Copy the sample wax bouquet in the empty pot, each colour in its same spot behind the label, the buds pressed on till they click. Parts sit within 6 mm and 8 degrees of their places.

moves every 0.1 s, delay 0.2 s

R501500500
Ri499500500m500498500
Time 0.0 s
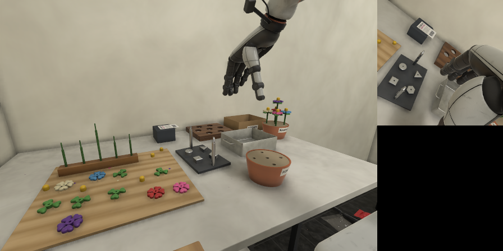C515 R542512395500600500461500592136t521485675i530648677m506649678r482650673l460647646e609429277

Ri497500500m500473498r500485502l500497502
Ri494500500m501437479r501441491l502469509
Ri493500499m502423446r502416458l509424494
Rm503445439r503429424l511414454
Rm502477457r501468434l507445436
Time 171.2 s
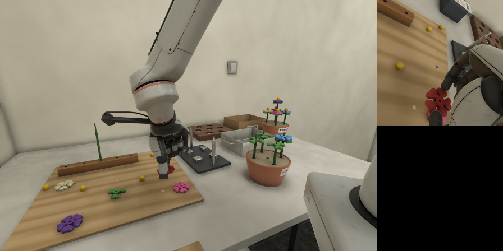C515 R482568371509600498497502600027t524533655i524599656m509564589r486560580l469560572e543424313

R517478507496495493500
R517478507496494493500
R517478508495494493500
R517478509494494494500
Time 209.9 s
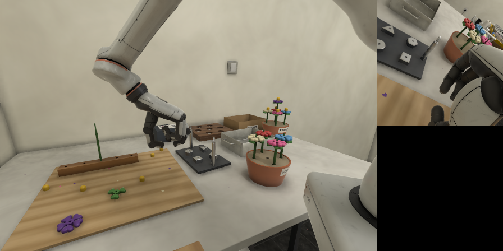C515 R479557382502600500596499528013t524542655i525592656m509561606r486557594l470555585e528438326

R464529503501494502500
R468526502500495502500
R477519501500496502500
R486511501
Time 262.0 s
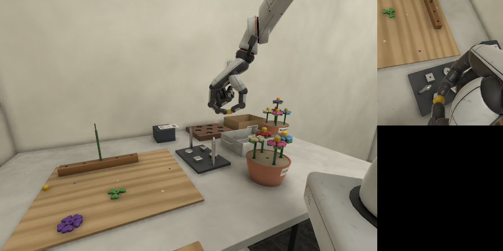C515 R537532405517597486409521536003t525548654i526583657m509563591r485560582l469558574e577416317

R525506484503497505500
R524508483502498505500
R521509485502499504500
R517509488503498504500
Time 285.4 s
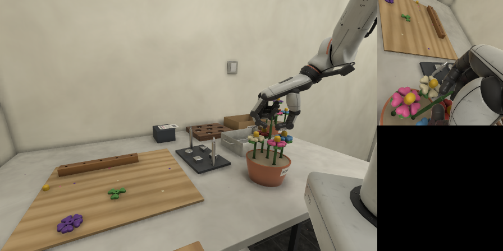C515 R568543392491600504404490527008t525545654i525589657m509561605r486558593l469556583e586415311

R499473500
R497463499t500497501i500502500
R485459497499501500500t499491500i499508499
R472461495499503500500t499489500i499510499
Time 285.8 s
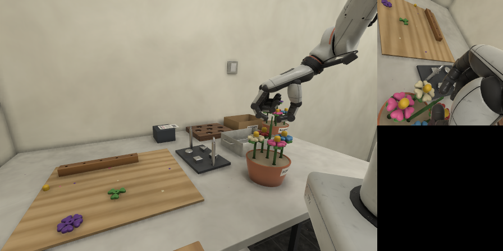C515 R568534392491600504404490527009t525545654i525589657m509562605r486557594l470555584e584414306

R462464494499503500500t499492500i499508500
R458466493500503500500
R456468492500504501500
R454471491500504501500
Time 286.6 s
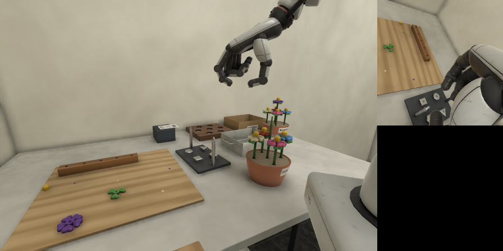C515 R535506385494600504408493538025t523534655i524600657m508562606r486557594l470555584e583416278

R473496495501507502500
R474497495500506502500
R473500496500506501500
R473504496501506501500
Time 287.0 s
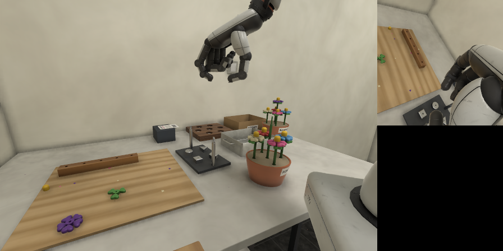C515 R521503382493600504413492548025t523534655i524600657m508562606r486557594l470555584e589417274

R473505496501506501500
R474506495500506501500
R477508496500506501500
R479510496501507501500
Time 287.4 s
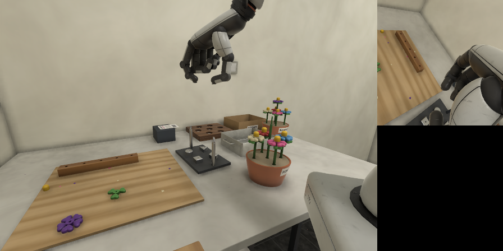C515 R508504380494600504418493557025t523534655i524600657m508562606r486557594l470555584e593417277

R480511496501507501500
R481511496500507501500
R484510497500508501500
R488508498500508500500
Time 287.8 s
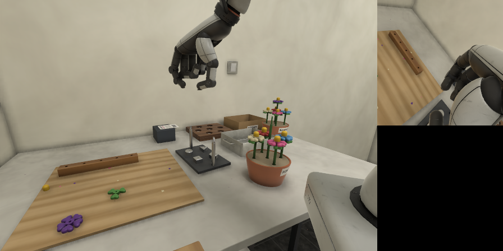C515 R500508378494600504424492565025t523534655i524600657m508562606r486557594l470555584e594416280

R489507498500509500500
R490507498500508501500
R494505499500505501500
hold
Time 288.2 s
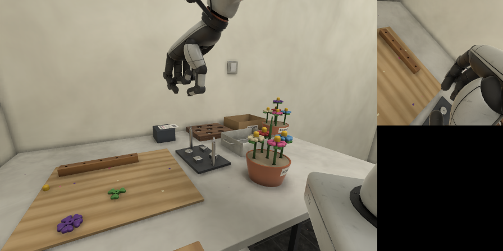C515 R494512377494600504433493574025t523534655i524600657m508562606r486557594l470555584e593415285

hold
hold
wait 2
R501499500
hold
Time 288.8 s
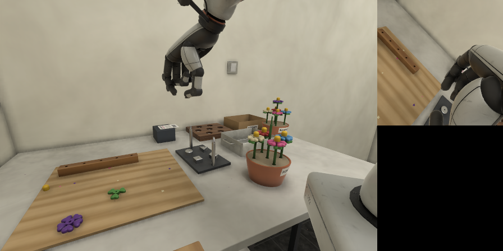C515 R493513377494600505435493576025t523534655i524600657m508562606r486557594l470555584e593415286

hold
hold
R496504499500504500500
R492508498500508500500
R489510498500509500500
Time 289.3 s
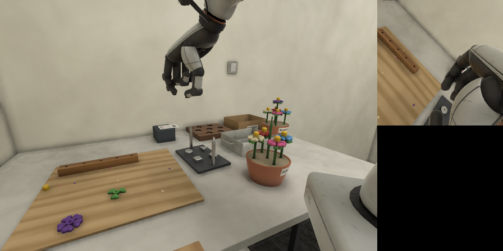C515 R493513377494600505437493578025t523534655i524600657m508562606r486557594l470555584e592415286

R489509498500509500500
R490509498500509500500
R490510498499509500500
R490511498500509500500
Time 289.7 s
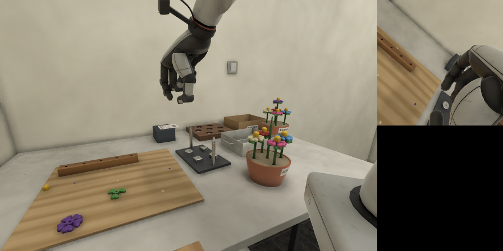C515 R489517376495600505448493585025t523534655i524600657m508562606r486557594l470555584e590414290

R489512498500510500500
R485516498499513500500
R481522497499516500500
R479526496499518500500
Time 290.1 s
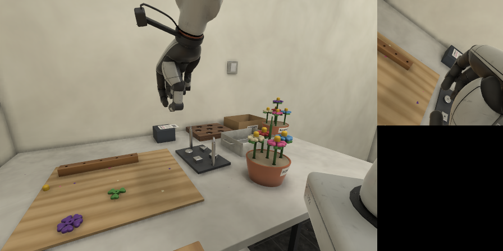C515 R484522375496600505461494592025t523534655i524600657m508562606r486557594l470555584e584414295

R480526496500518500500
R480526496500518500500
R480526496499518500500
R480525497499518500500
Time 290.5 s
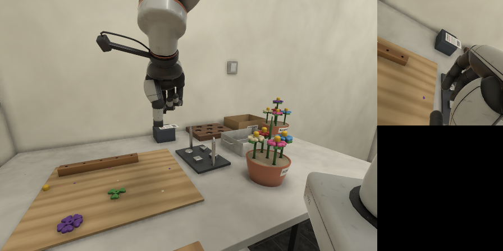C515 R475534373497600505488495599025t523534655i524600657m508562606r486557594l470555584e568415303

R480525497499518500500
R480526496499518500500
R481525497499518500500
R481525497499518500500
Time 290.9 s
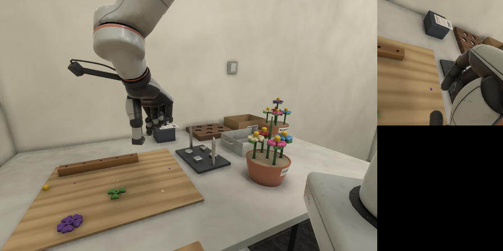C515 R465545371498600504517497599025t523534655i524600657m508562606r486557594l470555584e548421308

R481525497499518500500
R480526496499517500500
R480525496499517501500
R481525497499518501500
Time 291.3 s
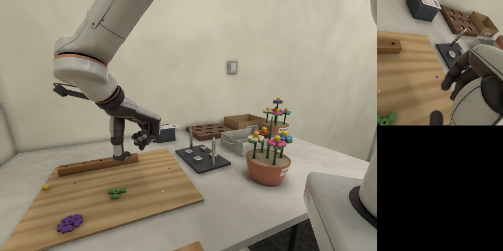C515 R457557370500600503544498590025t523534655i524600657m508562606r486557594l470555584e530432312

R482524498498518500500
R482523498498516500500
R484521498499515501500
R489515498500511501500
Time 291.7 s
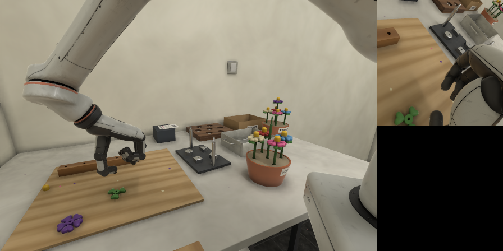C515 R448568368501600501567499574025t523534655i524600657m508562606r486557594l470555584e515447315

R494509499499506501500
R498503499499502501500
R500500500
hold
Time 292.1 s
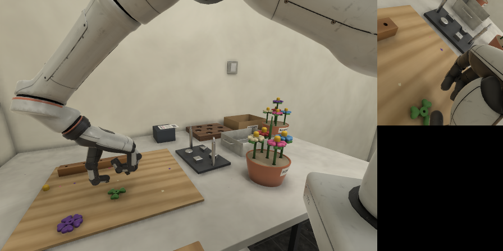C515 R443574367501600500577499563025t523534655i524600657m508562606r486557594l470555584e507459318

hold
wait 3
R501499501
hold
hold
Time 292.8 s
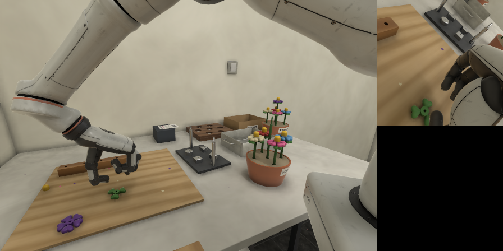C515 R443574367500600500577500564025t523534655i524600657m508562606r486557594l470555584e507459318

hold
R501502500
R501507500
R501515500
R501521500
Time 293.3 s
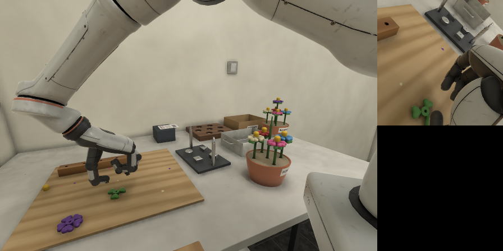C515 R443575367500600500577500564025t523534655i524600657m508562606r486557594l470555584e507459318

R501522500
R501519500
R501513500
R501508500
